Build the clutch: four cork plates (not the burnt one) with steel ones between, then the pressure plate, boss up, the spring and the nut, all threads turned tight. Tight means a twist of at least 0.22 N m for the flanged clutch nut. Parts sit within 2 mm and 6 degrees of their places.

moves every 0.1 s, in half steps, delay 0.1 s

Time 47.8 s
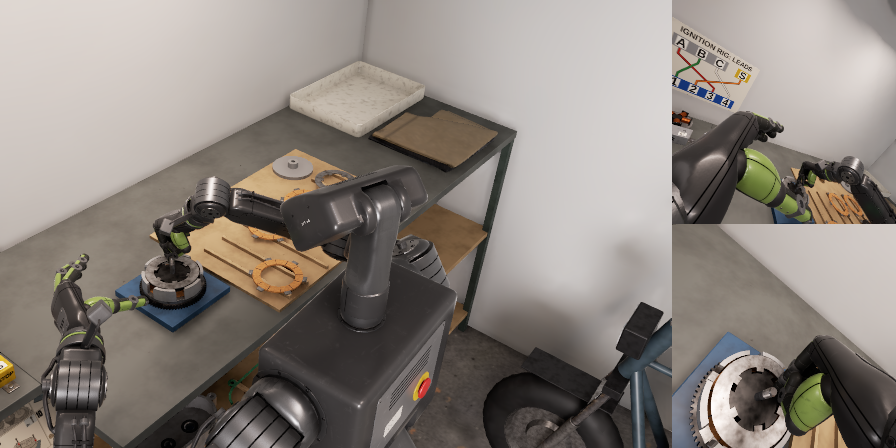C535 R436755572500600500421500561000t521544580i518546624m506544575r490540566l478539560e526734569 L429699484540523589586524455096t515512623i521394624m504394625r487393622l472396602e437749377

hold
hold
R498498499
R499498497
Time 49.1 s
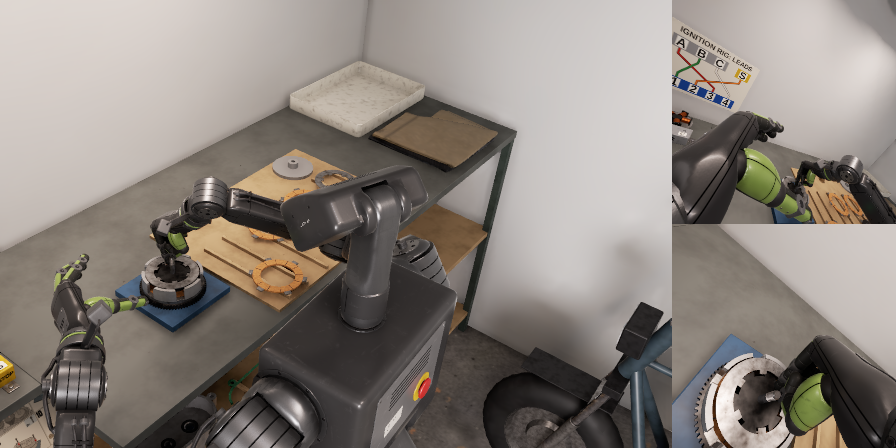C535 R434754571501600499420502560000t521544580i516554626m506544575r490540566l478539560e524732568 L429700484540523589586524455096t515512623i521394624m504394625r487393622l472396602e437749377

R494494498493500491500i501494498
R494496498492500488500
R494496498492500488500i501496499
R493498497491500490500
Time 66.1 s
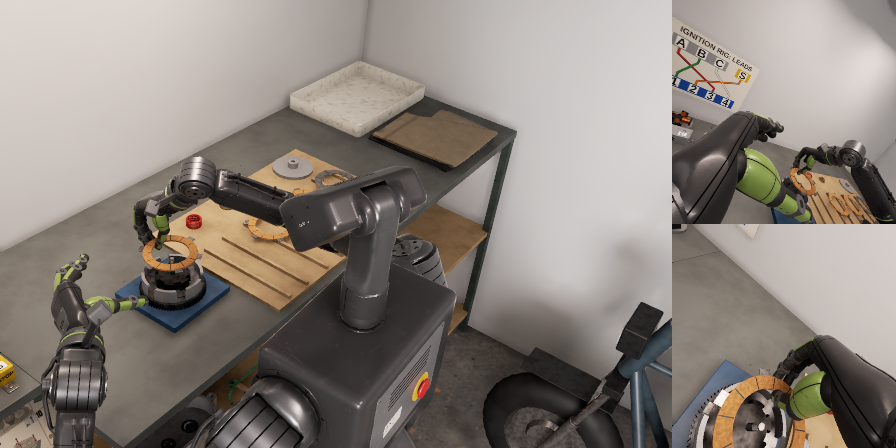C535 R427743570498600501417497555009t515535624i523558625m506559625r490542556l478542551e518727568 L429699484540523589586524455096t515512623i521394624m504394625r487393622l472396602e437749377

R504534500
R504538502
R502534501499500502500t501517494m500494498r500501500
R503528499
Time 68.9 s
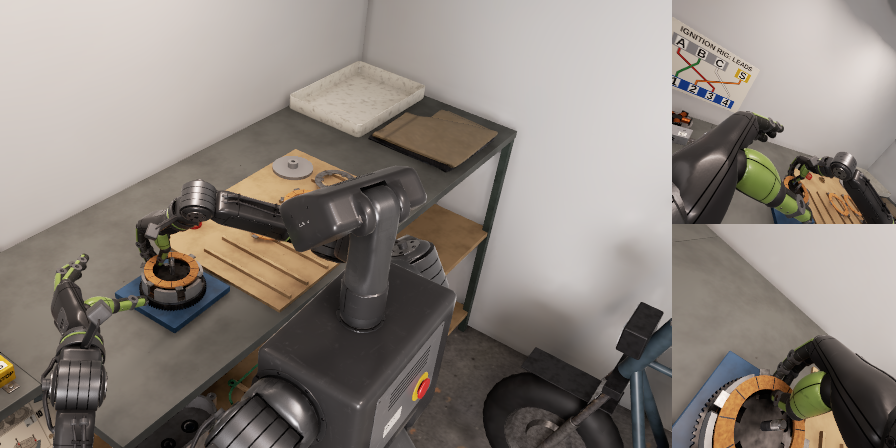C535 R428754570497600504418495557009t515535624i523558625m507559625r490543556l478542551e521733567 L429699484540523589586524455096t515512623i521394624m504394625r487393622l472396602e437749377

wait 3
Rt501509497i499495498m499496498
Rt501500500i500499500m500499500
Rt500498500i500502500m500502500
Rt500497500i500504500m501505500
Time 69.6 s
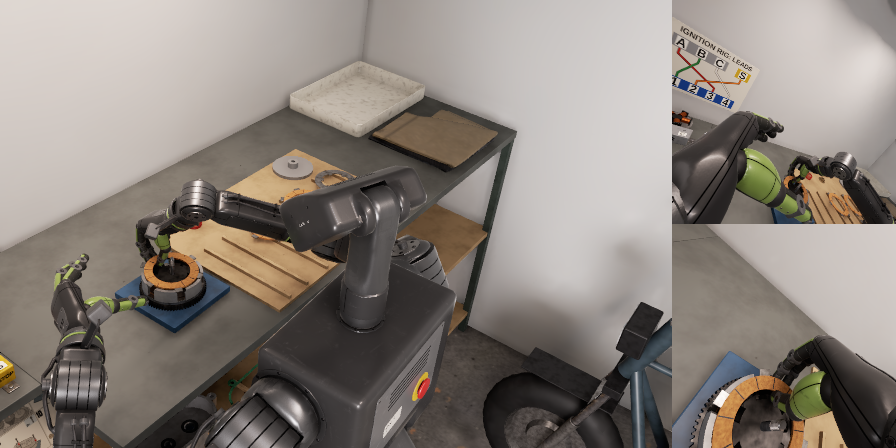C535 R428754570497600504418495557012t515532625i523559625m507559625r490543556l478542551e521733567 L429699484540523589586524455096t515512623i521394624m504394625r487393622l472396602e437749377

Rt500494500i500507500m500508500r500499502l500499501
Ri500506500r500500504l501497503
Rt500497500m500503500r500499503l500499504
Rr500498506l500499503
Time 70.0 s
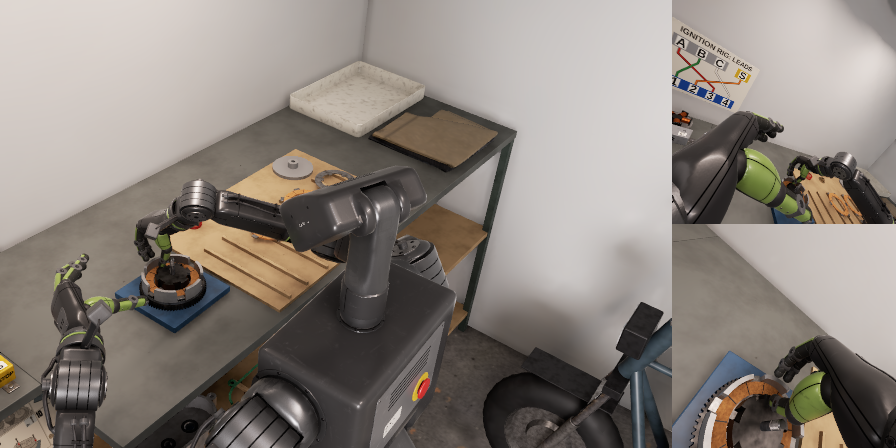C535 R428754570497600504418495557024t515527624i523566625m507567625r490542559l478540553e521733567 L429699484540523589586524455096t515512623i521394624m504394625r487393622l472396602e437749377

R503490499r500498505l500501504
R503480499l501499505
R505466498498500499500r500500502
R508454497497500497500m499500500r500500502
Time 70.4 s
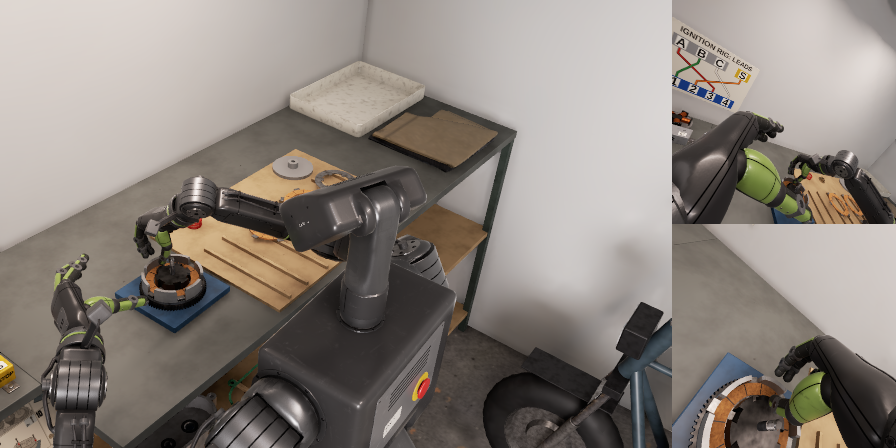C535 R428750570497600503418496558024t515527624i523566625m507567625r490540564l479539559e520731568 L429699484540523589586524455096t515512623i521394624m504394625r487393622l472396602e437749377

R510452496495500496500
R513462495495500496500
R511476494495500496500
hold
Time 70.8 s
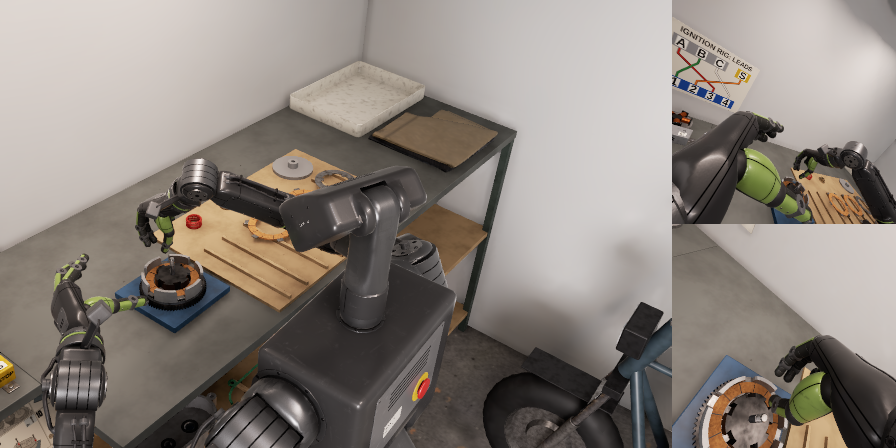C535 R430743568500600500418500558024t515527624i523566625m506567625r490540566l479539559e518727568 L429699484540523589586524455096t515512623i521394624m504394625r487393622l472396602e437749377

R503496499
hold
hold
B499497504
B497489514
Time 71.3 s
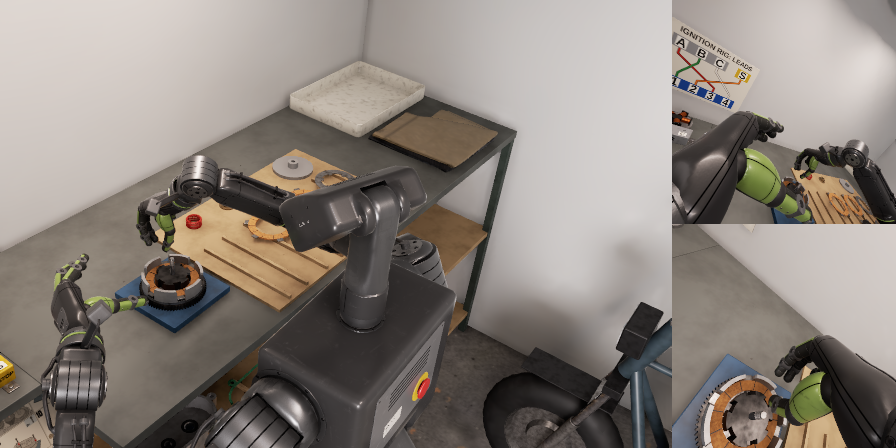C535 R430742568501600500418501557024t515527624i523566625m506567625r490540566l479539559e518727569 L429700484540523589586523455096t515512623i521394624m504394625r487393622l472396602e438749377

B493477529
B490465544
B488456556
B487449565
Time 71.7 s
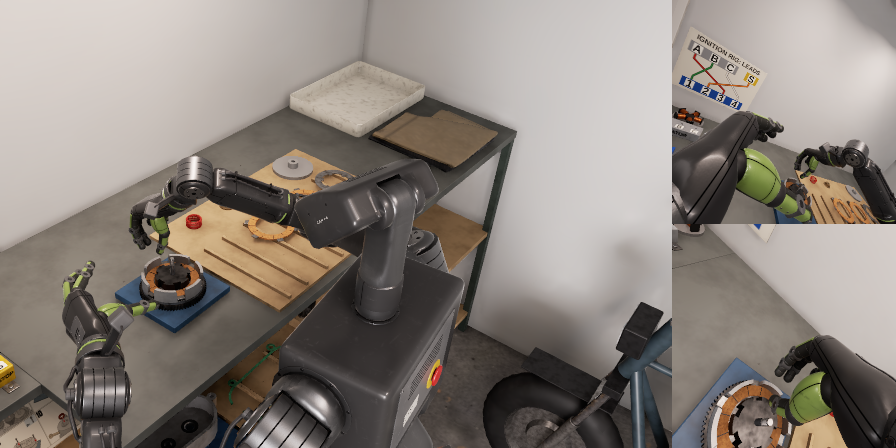C535 R427742565500600500412500547024t515527624i523566625m506567625r490540566l479539559e515727576 L437699481529523593591524466096t515512623i521394624m504394625r487393622l472396602e457749376

B486445570
B487445571
B487448567
B488453561
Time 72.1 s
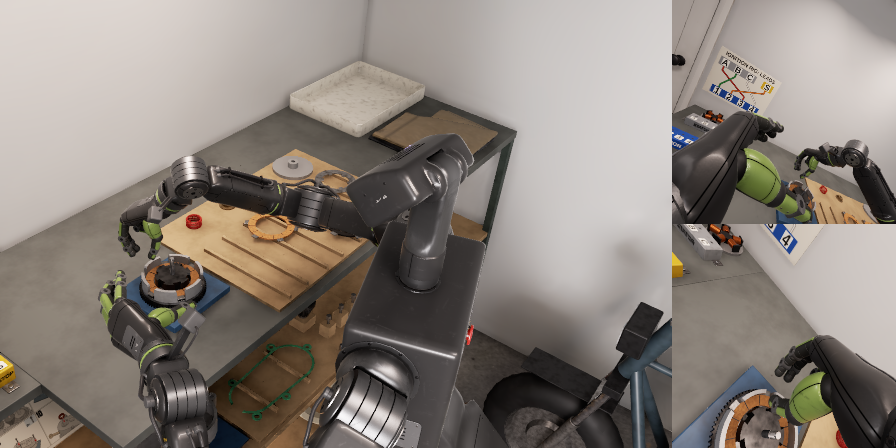C535 R422742558500600500404500527024t515527624i523566625m506567625r490540566l479539559e505727587 L450699479509523597596524486096t515512623i521394624m504394625r487393622l472396602e492749380

B490460551
B492470539
B495481524
hold
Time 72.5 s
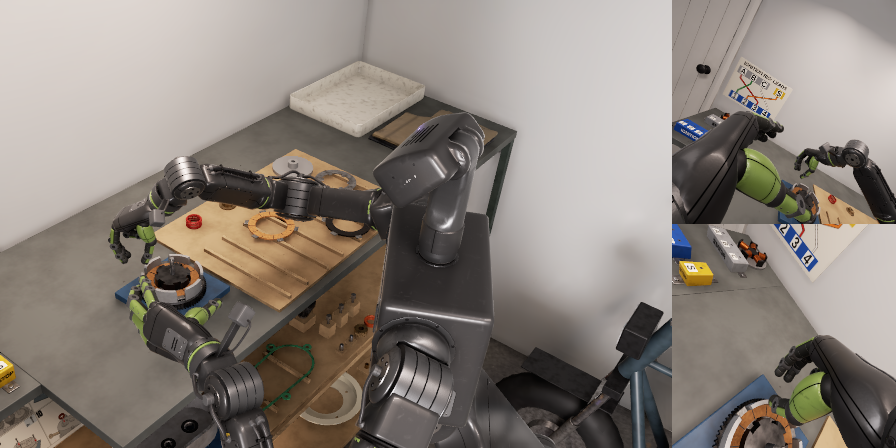C535 R421743555500600500401500516024t515527624i523566625m506567625r490540566l479539559e500727592 L457699479497524597597524497096t515512623i521394624m504394625r487393622l472396602e509749385

hold
hold
hold
hold
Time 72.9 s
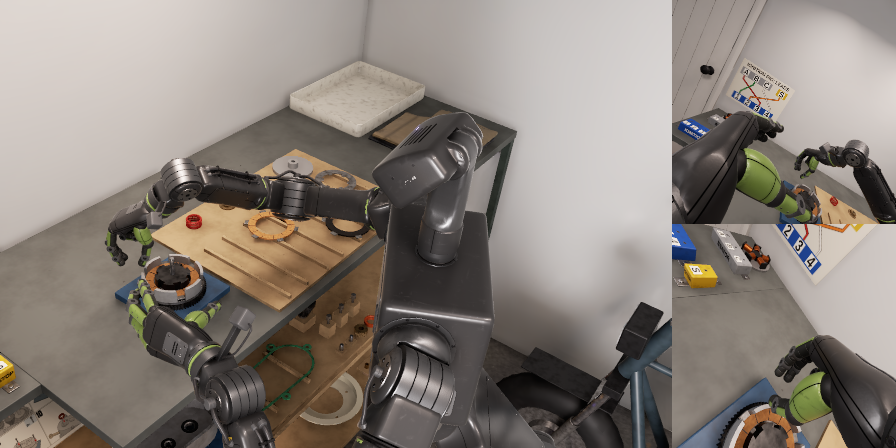C535 R420742553501600500401501515024t515527624i523566625m506567625r490540566l479539559e499727593 L456700477497523597597523498096t515512623i521394624m504394625r487393622l472396602e512749385

hold
hold
hold
hold
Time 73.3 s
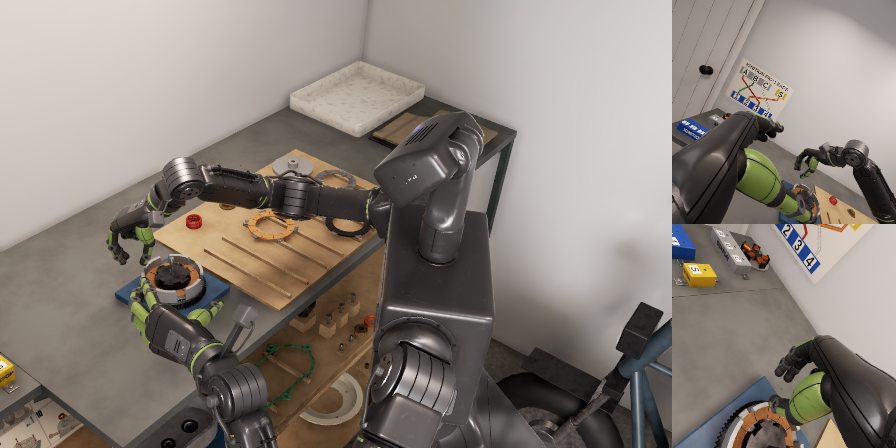C535 R420742554500600500401500515024t515527624i523566625m506567625r490540566l479539559e499727593 L457699478497523597597524498096t515512623i521394624m504394625r487393622l472396602e512749386

hold
Rt500495501i500507502m500495497
Rt500482502i498520502m499483484
Rt500469500i497532500m499477466
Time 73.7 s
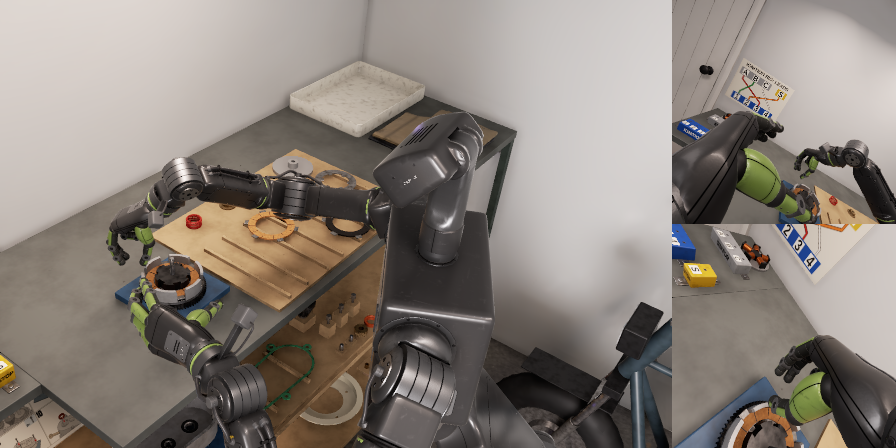C535 R420742554500600500401500515030t515522625i523574627m506560621r490540566l479539559e499727593 L457699478497523597597524498096t515512623i521394624m504394625r487393622l472396602e512749386

Rt500467498i493531497m500484461
Rt500476497i494521496m501495469
Ri495509497m501498484
Rm501498493
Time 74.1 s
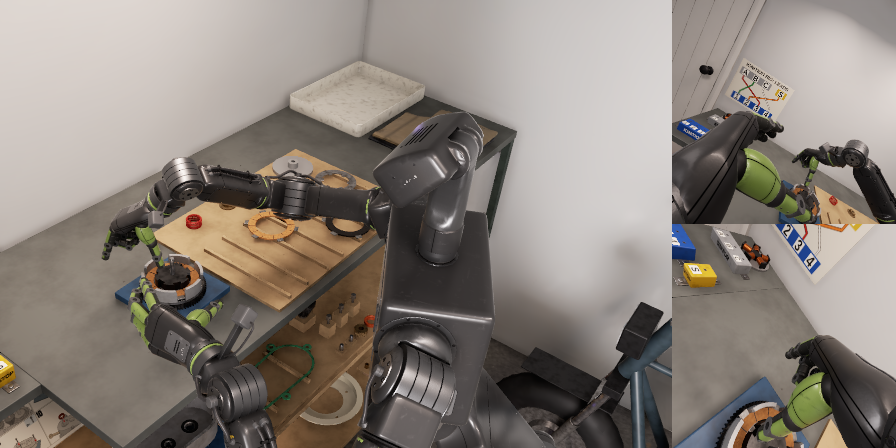C535 R420742554500600500401500515070t515489623i516605624m506544579r490540566l479539559e499727593 L457699478497523597597524498096t515512623i521394624m504394625r487393622l472396602e512749386

Rm500500495
Rm500501497
hold
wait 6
R513494516502502505500t500506501i500494501
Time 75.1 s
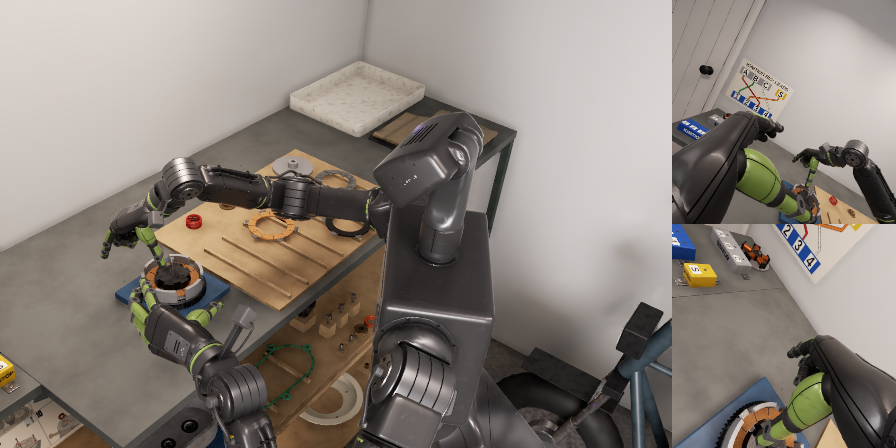C535 R420742554500600500401500515071t515488623i515606624m506543574r490540566l479539559e499727593 L457699478497523597597524498096t515512623i521394624m504394625r487393622l472396602e512749386

R524490531506502511500t500516501i500482498
R540484555510504517500t500515499i500483497
R552480573514506523500t500513495i500485489
R559478583517508526500t500510489i501487485
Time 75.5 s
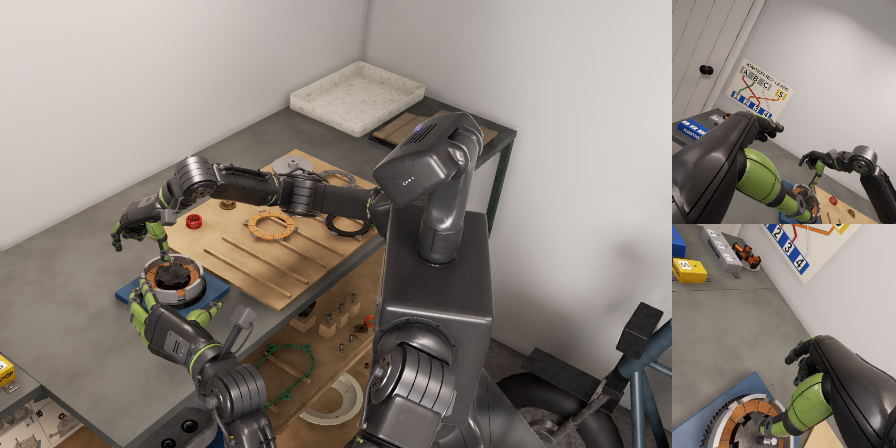C535 R426740563490599506402489517047t515503624i515588622m506543574r490540566l479539559e509728603 L457699478497523597597524498096t515512623i521394624m504394625r487393622l472396602e512749386

R561480588517508526500t501511484i501489487
R561480590517508526500t501510487i501490493
R561478588517508528500t501513492i501491498
R561478588518508529500t501510497i501495500e621454558
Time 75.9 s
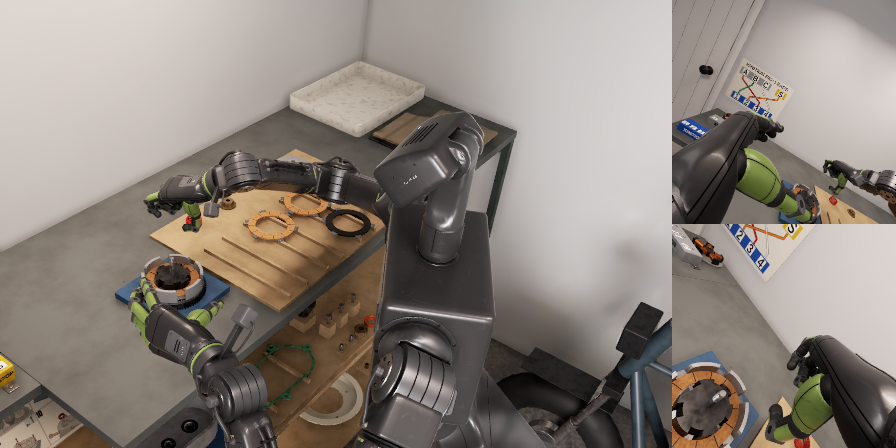C535 R438736583471594520408467520027t516516608i516573607m506543574r490540566l479539559e531726618 L457699478497523597597524498096t515512623i521394624m504394625r487393622l472396602e512749386

R561480588519510527500t500505499i500496500
R563480588517510526500
R563480588517508526500t500499500
R561482588514508523500t501500500
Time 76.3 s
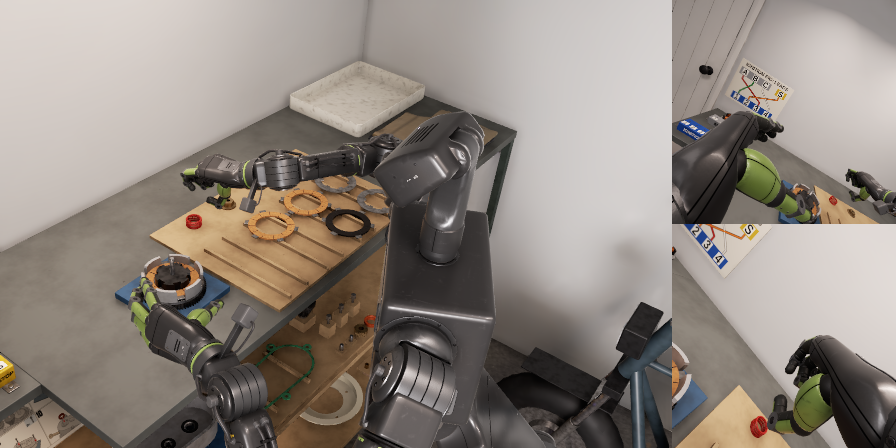C535 R450731603454582534419445520017t516523606i517568607m506543574r490540566l479539559e559706627 L457699478497523597597524498096t515512623i521394624m504394625r487393622l472396602e512749386

R562488586511508520500t500499500
R564494587505508513500t500503499i501496499m500500499r500500499l500500499e567376473
R565500589501510507500t500502500i500500501m500500499r500500501l501500500
R565506589495510502500t500504499i500497499r500500499l500500499
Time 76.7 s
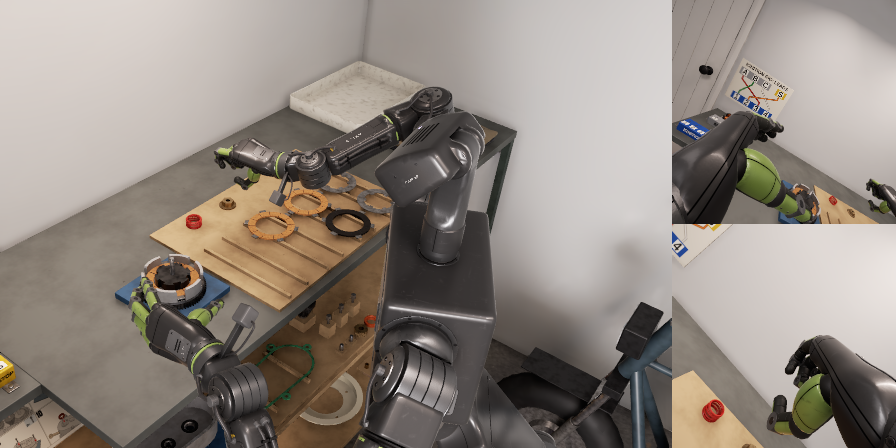C535 R463729622446573543427434520016t517524606i517567607m506543574r490540565l479539559e575679622 L457699478497523597597524498096t515512623i521394624m504394625r487393622l472396602e512749386

R567514586491510496500t500501501i499502501m500500501r500500501l500500501
R565520585485510489500i500501500
R564526582481510484500
R564528580480508481500
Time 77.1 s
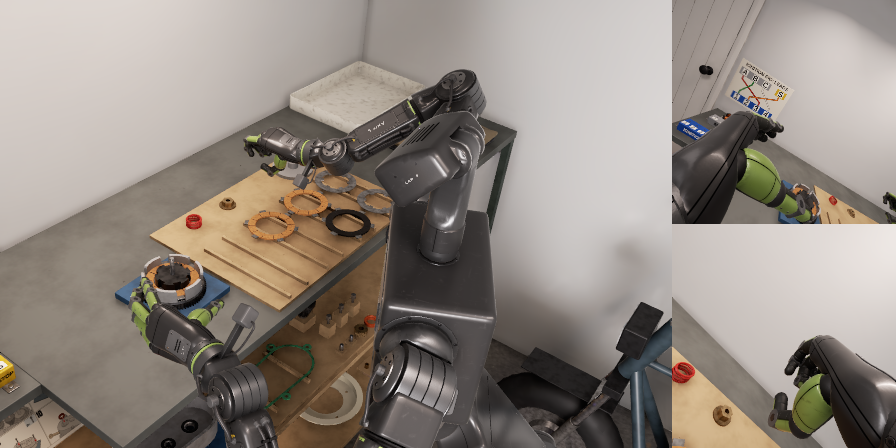C535 R478734641453579540426440531014t517526607i517568608m506543574r490540566l478539560e584670616 L457699478497523597597524498096t515512623i521394624m504394625r487393622l472396602e512749386

R565530578479508478500
R565532578477508478500
R563532578477508478500
R563532578477508478500
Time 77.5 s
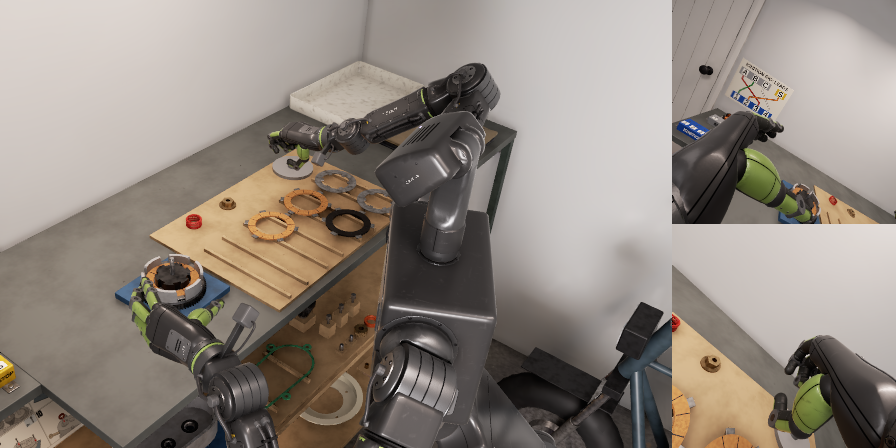C535 R492741659468591528420459544014t517526607i517568608m506543575r490540566l478539560e586665614 L457699478497523597597524498096t515512623i521394624m504394625r487393622l472396602e512749386

R564532580479508478500
R563532580479508478500
R561534577479508478500
R554540568482508482500e467528523
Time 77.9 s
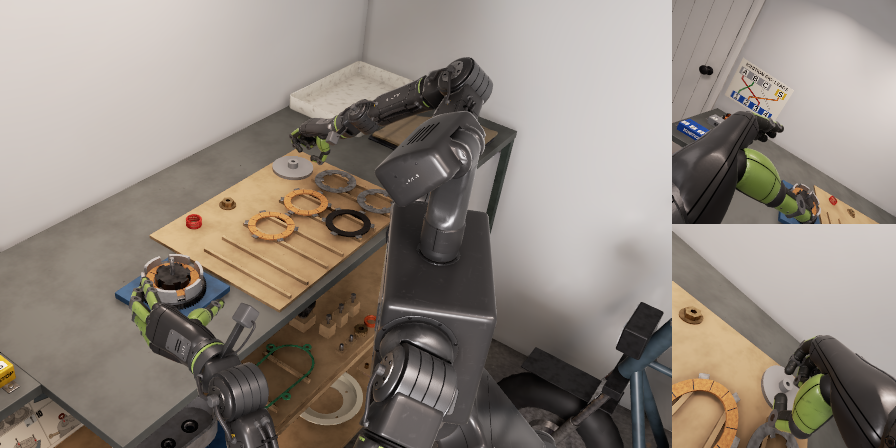C535 R507749676485598513418480554014t517526607i517568608m506543575r490540566l478539560e578665616 L457699478497524597597524498096t515512623i521394624m504394625r487393622l472396602e512749386

R546546556487506488500e479542524
R532542537494504493500e489542521
R517532522
R507516509
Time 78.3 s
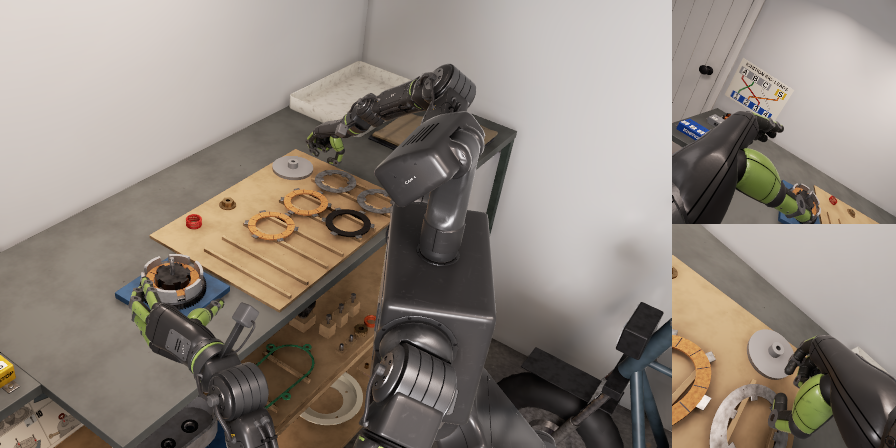C535 R516759687493600504419492558014t517526607i517568608m506543575r490540566l478539560e575673620 L457699479497524597597524498096t515512623i521394624m504394625r487393622l472396602e512749386

R502504501
hold
hold
hold
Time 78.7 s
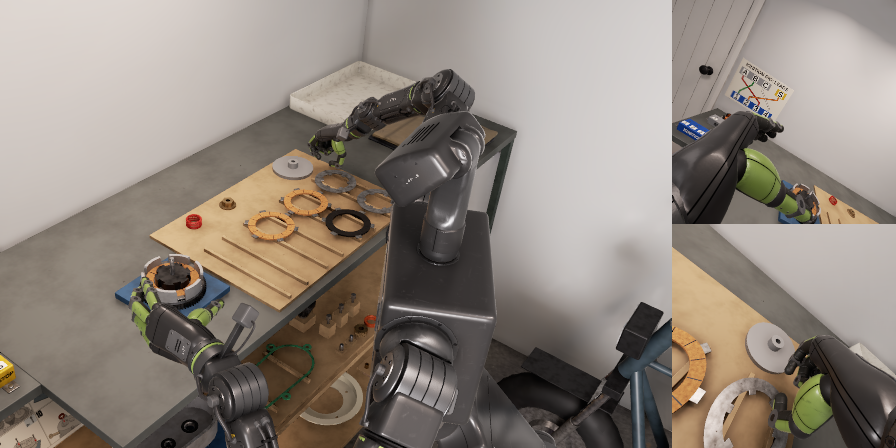C535 R516761688493600505419491558014t517526607i517568608m506543575r490540566l478539560e575674621 L457699478497524597597524498096t515512623i521394624m504394625r487393622l472396602e512749386

hold
R499496497
R497496497
hold
R499498497
hold
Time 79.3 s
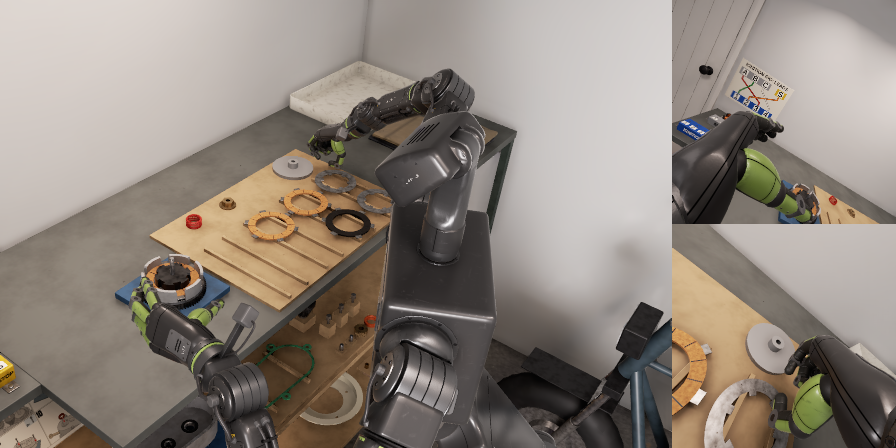C535 R516761688493600505419491558014t517526607i517568608m506543575r490540566l478539560e575674621 L457699478497524597597524498096t515512623i521394624m504394625r487393622l472396602e512749386

hold
R499508497
R497520497500502500500
R495532496
R495536496
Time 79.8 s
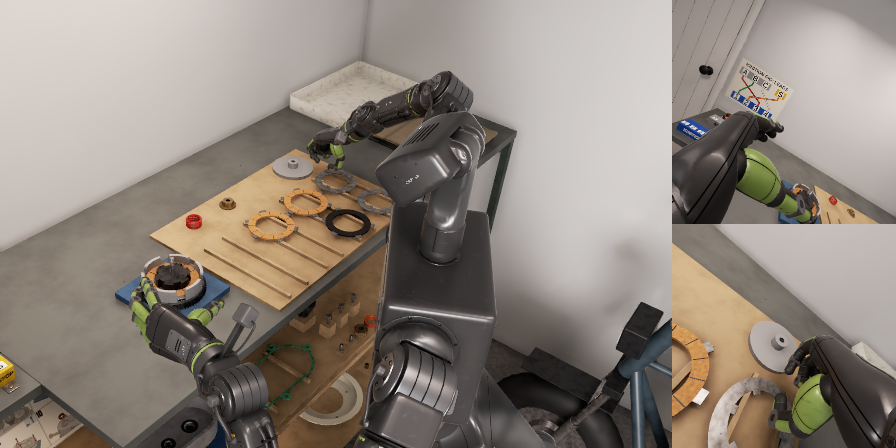C535 R515765687493600505420491559014t517526607i517568608m506543575r490540566l478539560e574676622 L457699478497524597597524498096t515512623i521394624m504394625r487393622l472396602e512749386

R494532498
R498524499
R499512497
R499500497500500500500
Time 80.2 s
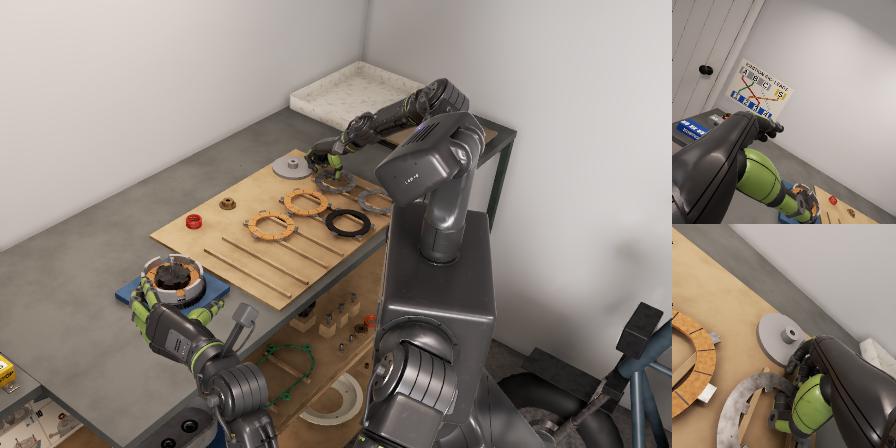C535 R515771687493600505420491559014t517526607i517568608m506543575r490540566l478539560e574681623 L457699478497524597597524498096t515512623i521394624m504394625r487393622l472396602e512749386

hold
hold
R501498498t501505500i501495500
hold
Ri500495500
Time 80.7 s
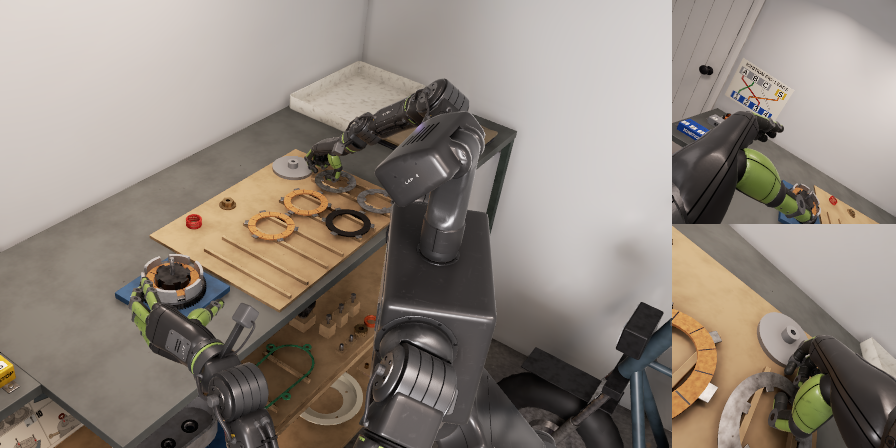C535 R515771687493600505420492559010t517529607i518564608m506543575r490540566l478539560e574681623 L457699478497524597597524498096t515512623i521394624m504394625r487393622l472396602e512749386

R501496498i500495500
Rt500501500i500495500
Rt500502500i501495500
Rt500503500
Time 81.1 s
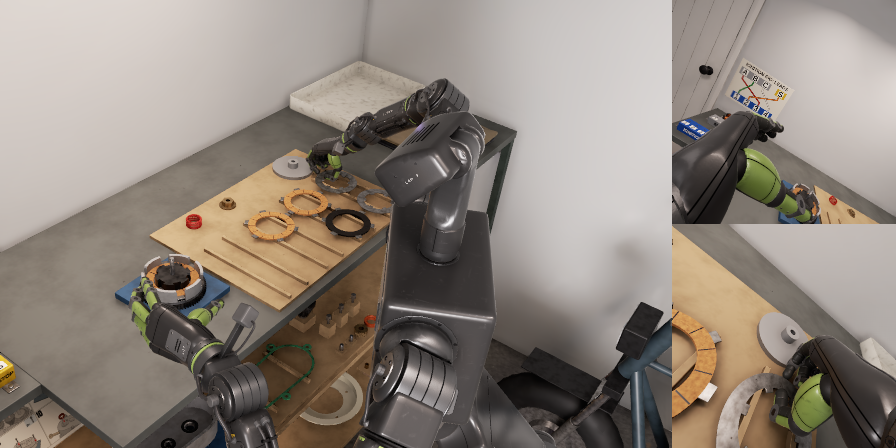C535 R515771687493600505420491559005t518532607i518560608m506543575r490540566l478539560e574681623 L457699478497524597597524498096t515512623i521394624m504394625r487393622l472396602e512749386

Rt500501499i500498499
Rt500502498i500496498m500500498r500500498l501500498
Rm500500497r500500497l501500497
Rt501504498i501495498m500500497
Rm500500497r500501498l500501498
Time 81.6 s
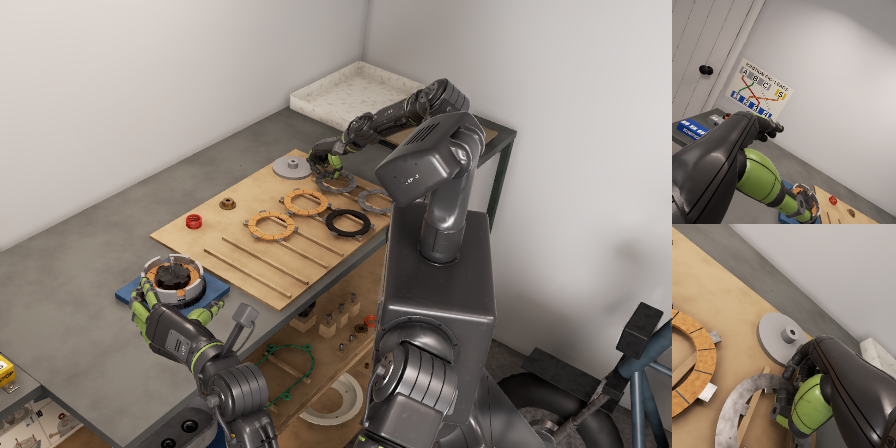C535 R515770687493600505420492559003t517533606i518559608m506543572r490540564l479539557e574680623 L457699478497524597597524498096t515512623i521394624m504394625r487393622l472396602e512749386

Rm500500497r500501498
Rr500501498l500501498
Rm500500498r500501498
R499498497t500502499
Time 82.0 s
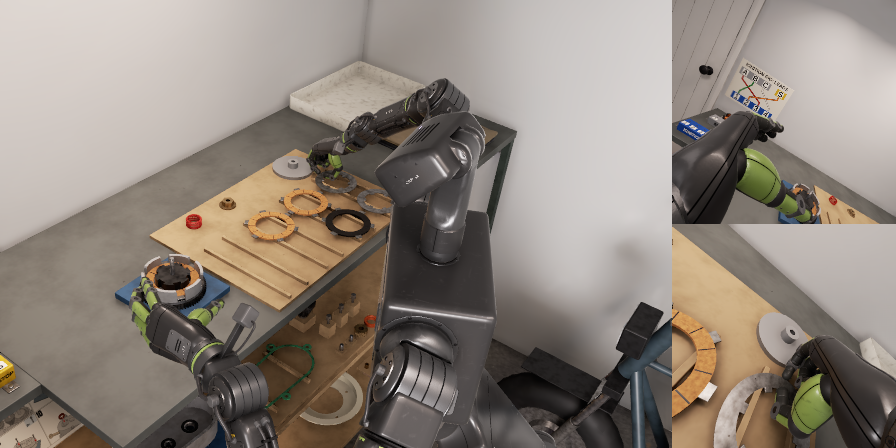C535 R515770687493600505420492559003t518533606i518559608m506543569r490541561l479540555e574680623 L457699478497523597597524498096t515512623i521394624m504394625r487393622l472396602e512749386

R498490499r500500499
R498478499499500497500
R500468500496500494500
R500466500493500491500m500501499r500500499l500500499
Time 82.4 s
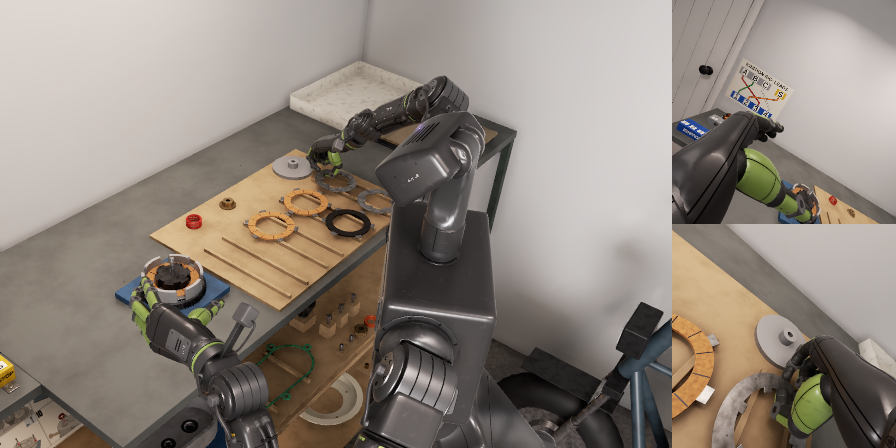C535 R515767687495600503419494559003t518533607i518558608m506543568r490541561l479540555e572677622 L457699478497524597597524498096t515512623i521394624m504394625r487393622l472396602e512749386

R498472499493500491500t500503498m500501498r500501498
R498480499495500491500
hold
R500494500498500499500m500499501r500500501
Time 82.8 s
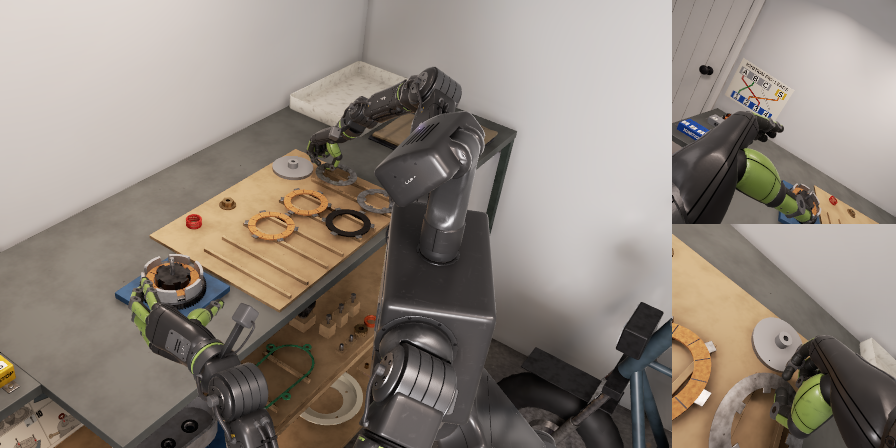C535 R515763687501600499419501559004t518533607i518558608m506544566r490542559l478540554e568674622 L457699478497524597597524498096t515512623i521394624m504394625r487393622l472396602e512749386

Rr500499501
Rm500500502r500499502l500500501
R500494496
R497480492501500498500m500500501
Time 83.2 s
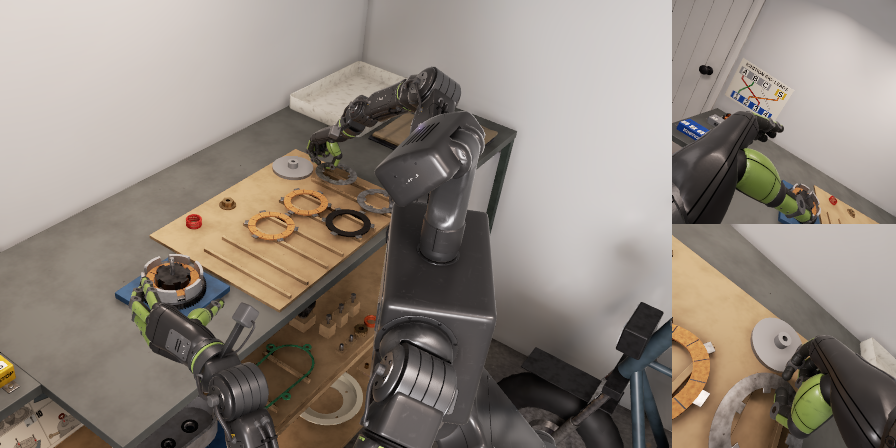C535 R515763687501600499419501559003t518533607i518558608m506544568r490541561l478540555e568674622 L457699478497524597597524498096t515512623i521394624m504394625r487393622l472396602e512749386

R492462488
R482442475504500502500
R470428462506500507500
R457430446514498512500
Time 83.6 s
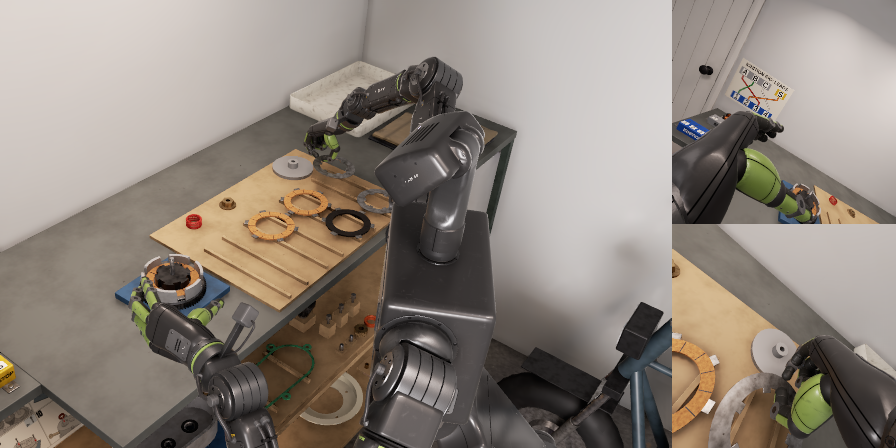C535 R511752683499600502419498559003t518533607i518558608m506544569r490541561l478540555e568663617 L457699478497524597597524498096t515512623i521394624m504394625r487393622l472396602e512749386

R446440432520498519500
R440450426525498523500
R438454425526500526500
R436456424526500526500
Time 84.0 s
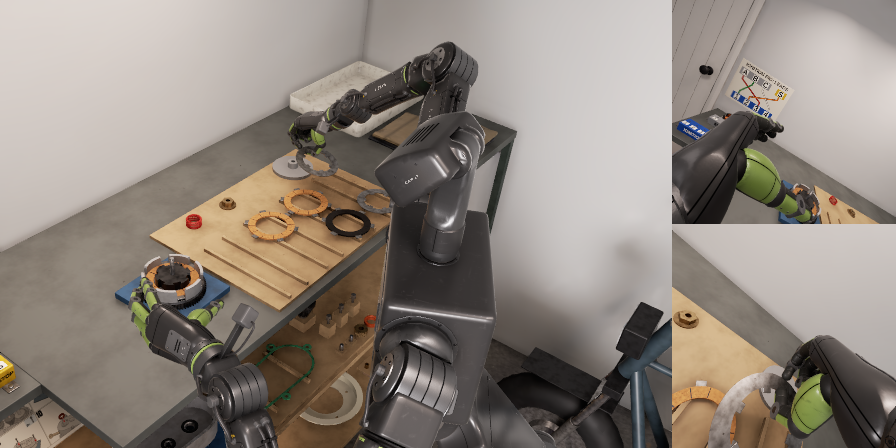C535 R498741668483597519421475556003t518533607i518558608m506544569r490541561l478540555e573654611 L457699478497523597597524498096t515512623i521394624m504394625r487393622l472396602e512749386

R436458424527498524500e506488490
R436456424527498524500e495492496
R436458424526498526500e488500504
R436460424525500523500
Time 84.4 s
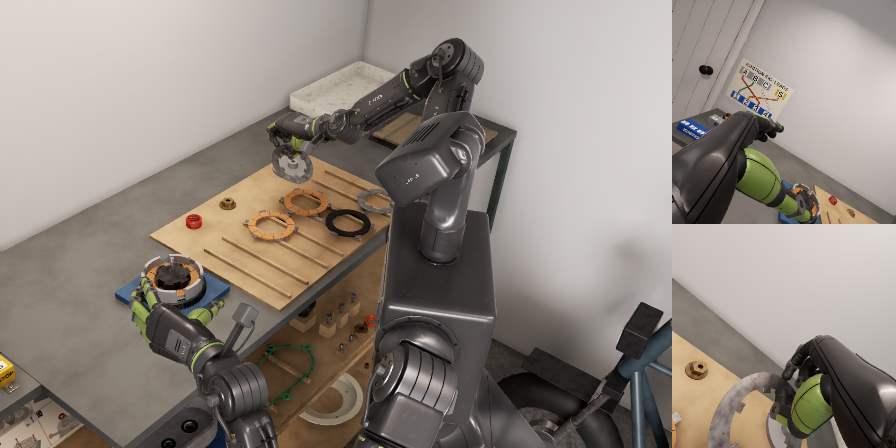C535 R485733654468588536426453549003t518533607i518558608m506544569r490541561l478540555e574652609 L457699478497524597597524498096t515512623i521394624m504394625r487393622l472396602e512749386

R435464422522500520500
R436470420515498515500
R436478420510498508500e446512515
R436488418501498498500e431502504
